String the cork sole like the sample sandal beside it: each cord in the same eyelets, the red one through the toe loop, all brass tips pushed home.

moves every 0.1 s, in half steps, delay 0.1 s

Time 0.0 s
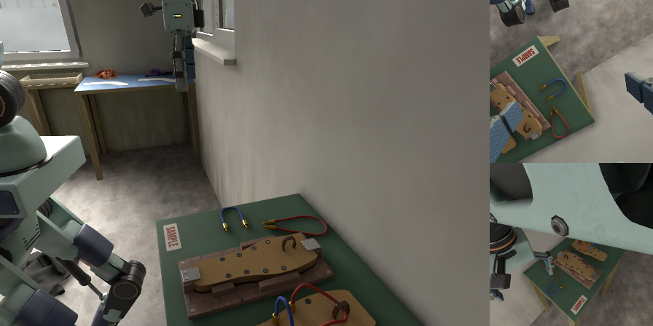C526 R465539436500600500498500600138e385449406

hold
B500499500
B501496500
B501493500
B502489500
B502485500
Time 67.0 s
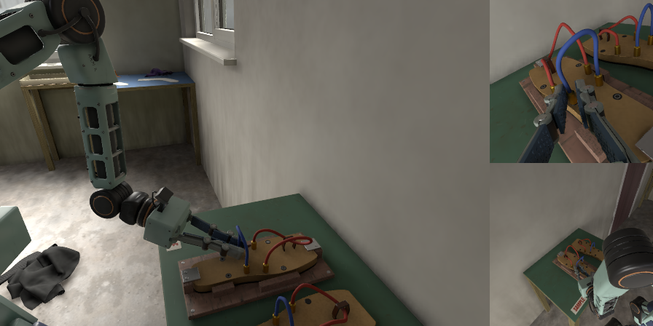C526 R496610370593531481480500402011e427500387

hold
hold
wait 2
R498516498500498500500
R498528498
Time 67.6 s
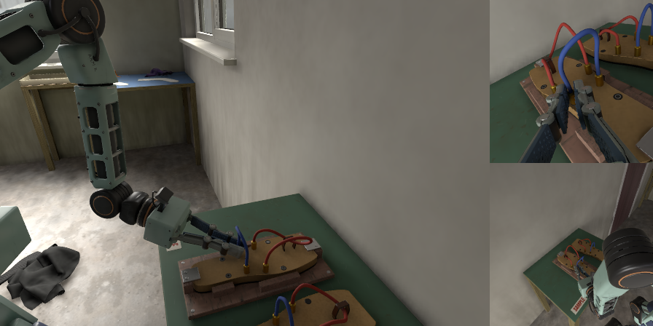C526 R496610370593531481480500402010e427500387

R500532498
R498532498
R498530500
R498532500
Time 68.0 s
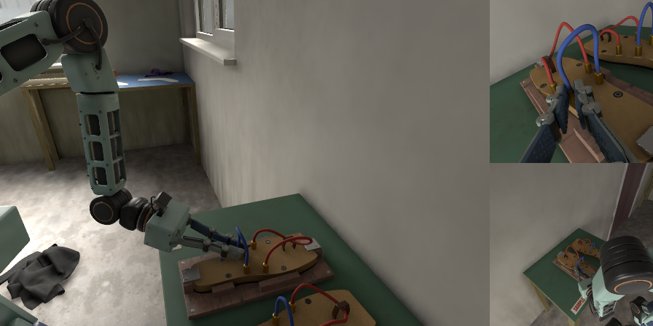C526 R496611370595527482481501402010e428505389

hold
hold
R498516498500500506500
R498504500500500502514
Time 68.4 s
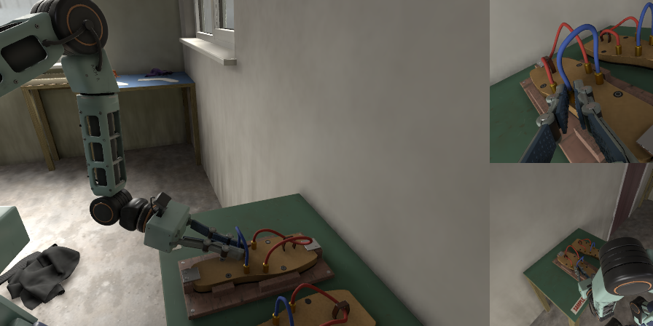C526 R496611370595527482481501402010e428505389

R498500498500500500500
hold
R500500500
hold
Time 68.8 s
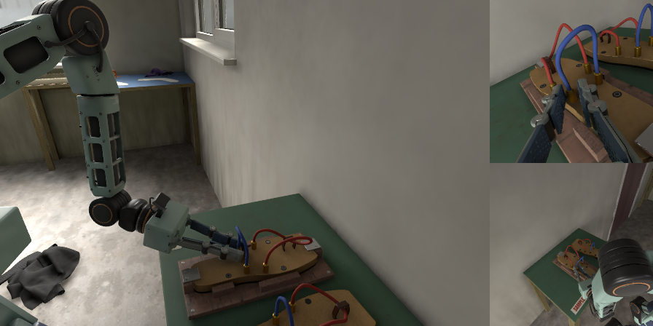C526 R496611370595526482481500402024e427505390

hold
hold
R482490503500498504500
R462480508502498508504
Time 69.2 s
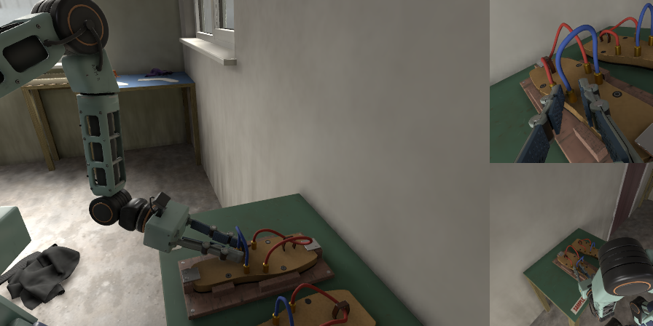C526 R496611370595526481481500402024e427505389

R449470511503500510500
R447460511503502512511
R458440509503500518500
R472424506503500524506
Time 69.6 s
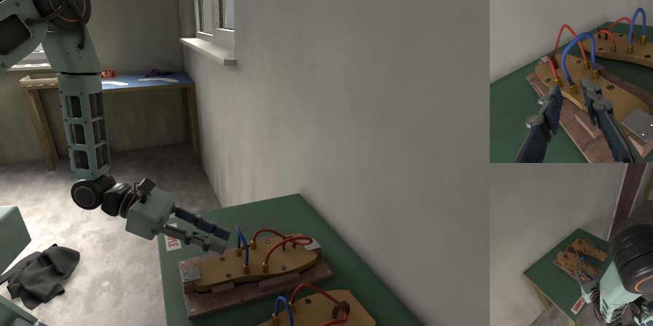C526 R486604372592534482481501402034e422493386

R484432501503500522500
R490448503503500516500
R496474502502500508500
R500492500
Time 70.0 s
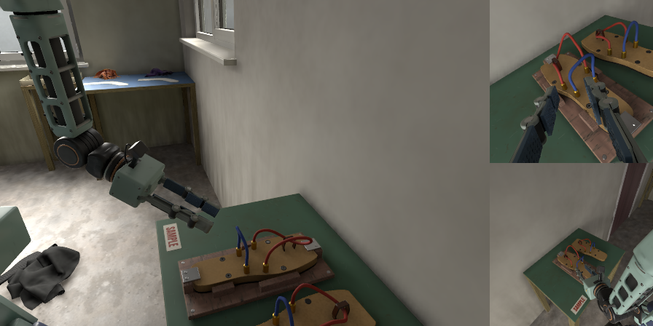C526 R481590373586548484482501402040e416470368

R500500500
hold
hold
hold
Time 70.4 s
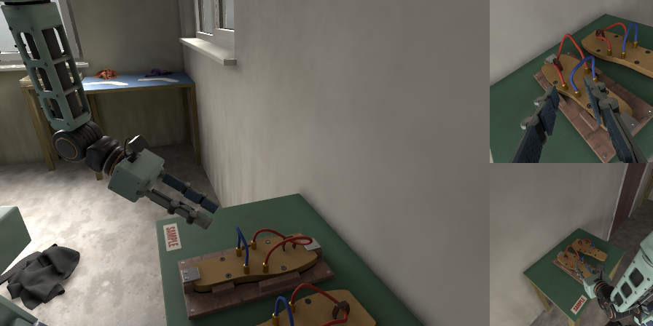C526 R481589373586549484481501402040e415469366

hold
hold
hold
hold
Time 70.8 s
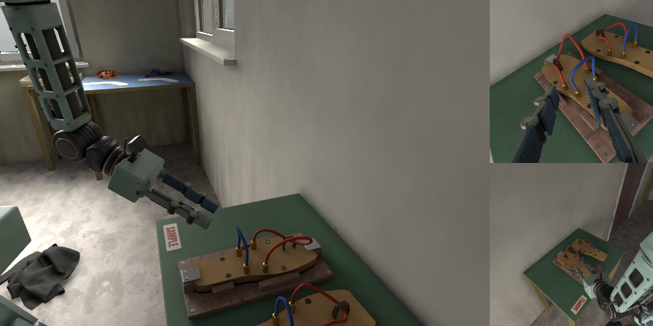C526 R481589373586549484481501402040e415469367

hold
hold
hold
hold
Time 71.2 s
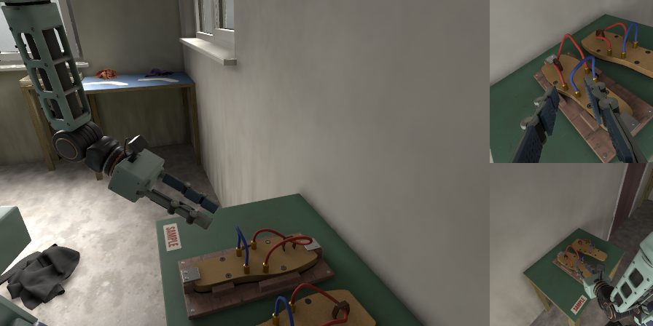C526 R481589373586549484481501402040e415469367

done
